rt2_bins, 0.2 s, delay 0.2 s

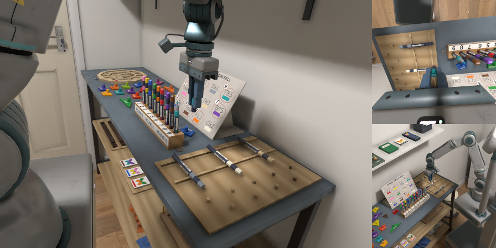R 433 260 176, 1 1 -100, -18 98 0, 13. Base. Camera 202 -280 391, 33 84 -43, 94 -33 7

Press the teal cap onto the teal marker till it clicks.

0 122 150 126 128 128 128 255 128 128 128
